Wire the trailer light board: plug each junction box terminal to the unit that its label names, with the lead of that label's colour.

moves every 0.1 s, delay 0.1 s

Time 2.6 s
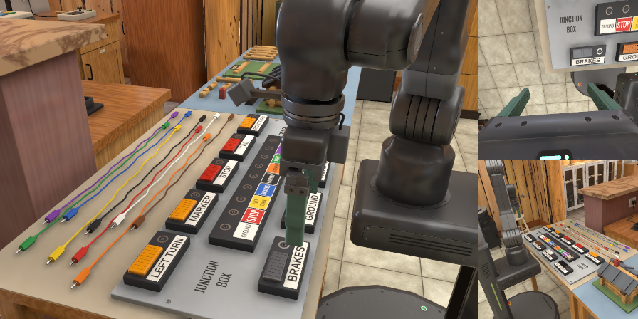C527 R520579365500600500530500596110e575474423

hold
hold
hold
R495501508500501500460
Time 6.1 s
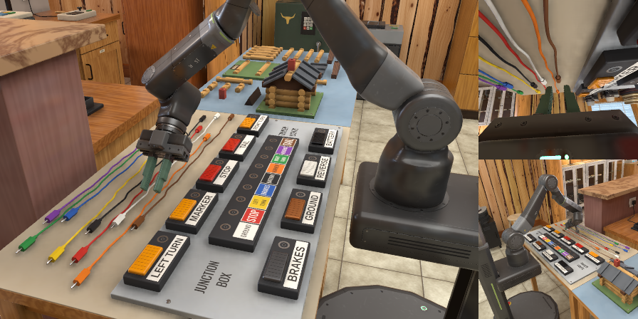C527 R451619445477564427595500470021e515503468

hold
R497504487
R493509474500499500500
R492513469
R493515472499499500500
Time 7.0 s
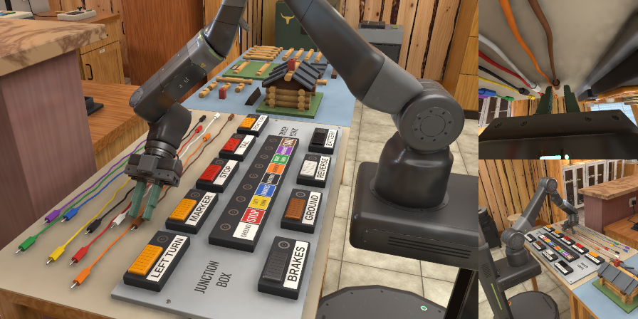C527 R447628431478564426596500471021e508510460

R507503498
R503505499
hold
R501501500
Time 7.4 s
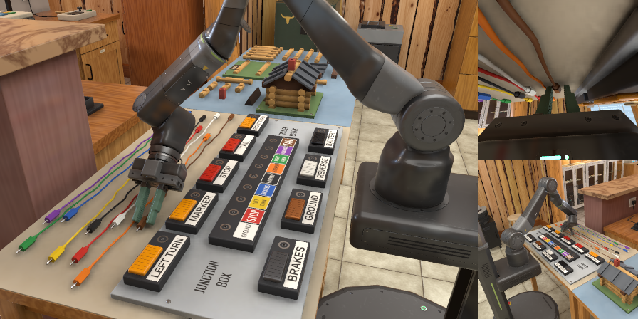C527 R449629430478564426596500471021e508510460

R501501500500500500479
hold
hold
hold
hold
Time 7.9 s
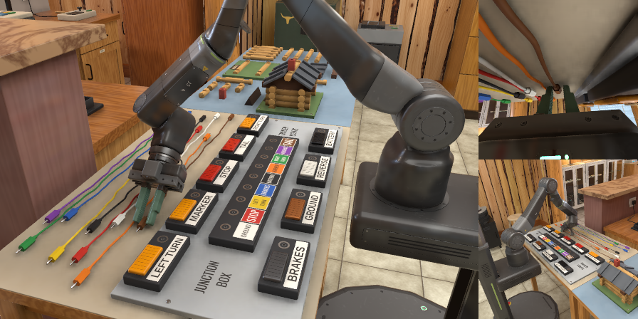C527 R449629430478564426596500471014e508510460

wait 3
R502492502
R504482504
R506471508502500500500
R508465512504500499500
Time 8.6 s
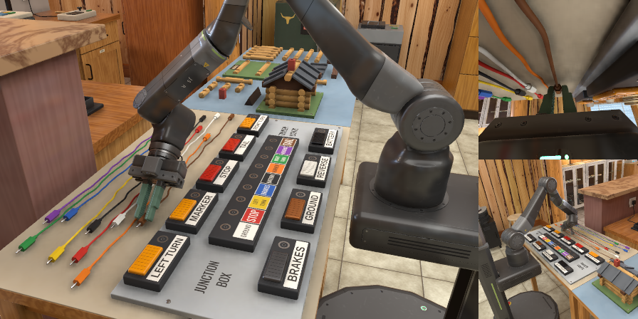C527 R450626431478564426596500471014e510507461

R513460517508500497500
R518457522512500496500
R523458527516499495500
R528461531519499494500
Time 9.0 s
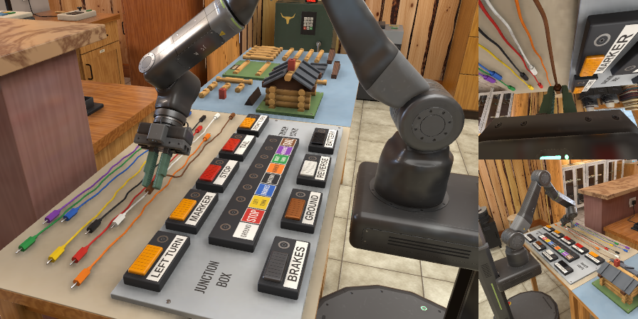C527 R456607440480575437596500471014e528490458

R532466535521500493500
R535471538522500493500
R537477541522500493500
R538482543523500492500
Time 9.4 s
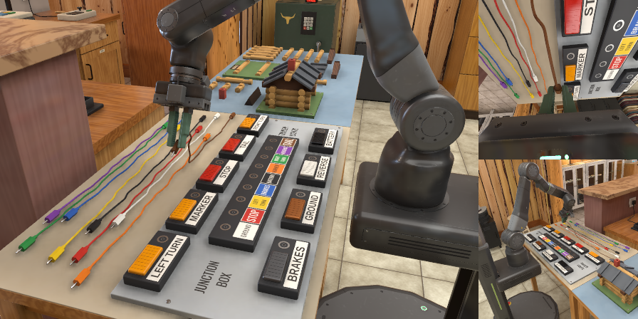C527 R470593455488592462596500471014e547479455

R539486545524500492500
R540490545524499492500
R540493545524500492500
R540495545524500492500
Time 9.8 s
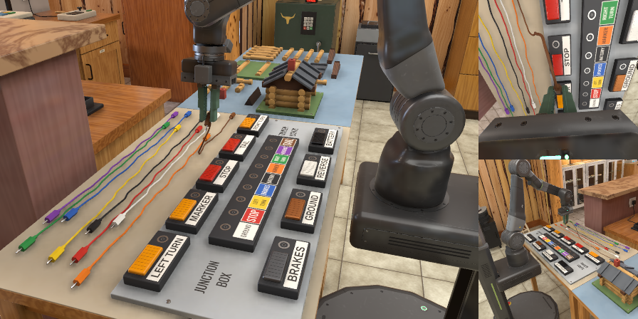C527 R486588475499600496596500471014e559474454

R540497544524500492500
R540501544524500492500
R539505544524499492500
R538510544523499492500
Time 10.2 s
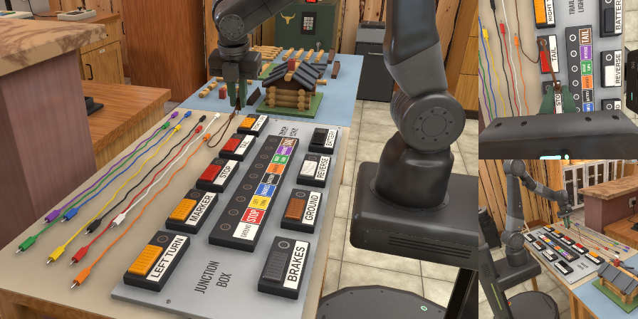C527 R503587495509595530596500471014e563473454

R537519542522500493500
R534527538520500494500
R528534530514500495500
R521538523508500497500
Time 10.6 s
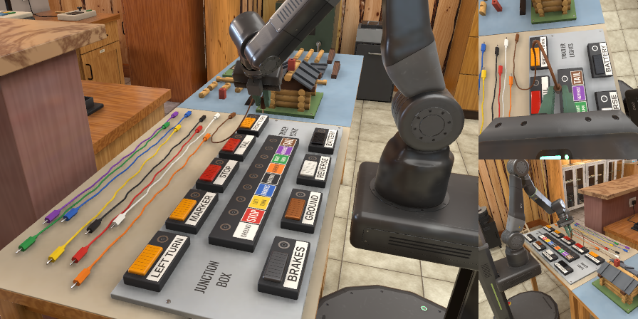C527 R517596512517580557596500471014e553476459

R514537515
R509533508
R504526503
R502519501
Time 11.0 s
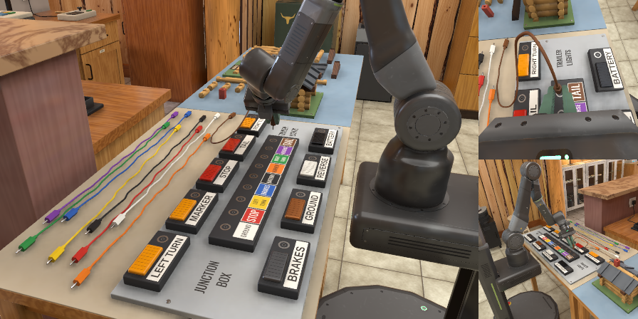C527 R523612518519577561596500470014e540483467

R501510500
hold
hold
hold
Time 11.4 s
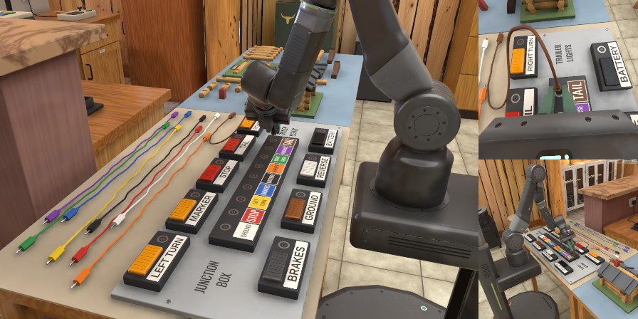C527 R523615518519577561596500471014e538485468

hold
R501501500
R501503500
R501505500
R500506500
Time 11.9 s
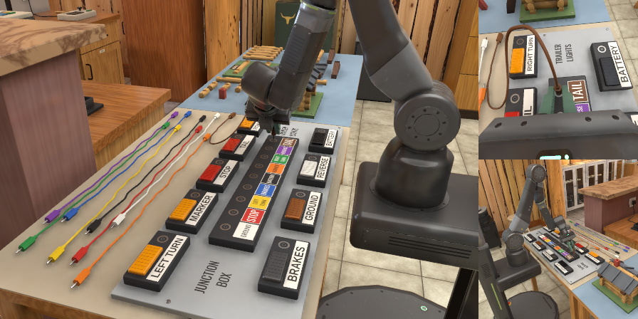C527 R523617518519577561596500471014e537486469

R500504500
hold
hold
R501504500
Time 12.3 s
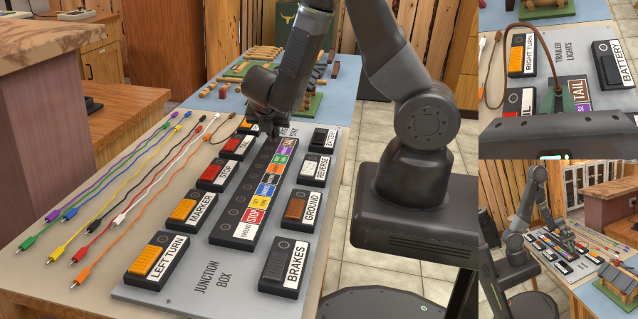C527 R523618518519577561596500471014e536487469

R501509500
R501511500
R501510500500500500500
R501510501
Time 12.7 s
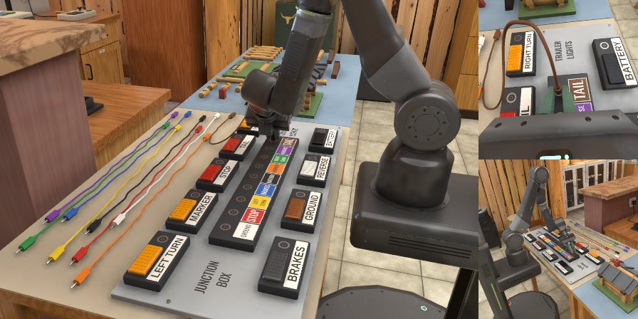C527 R523620518519576562596500471014e533489471

R501505501
R501502500
R501498500
hold
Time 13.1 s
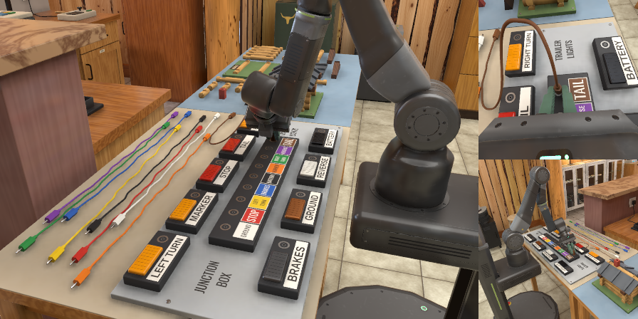C527 R523620518519577561596500471014e533489471

hold
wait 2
R501498500501500500510
R501498500501500500508
hold
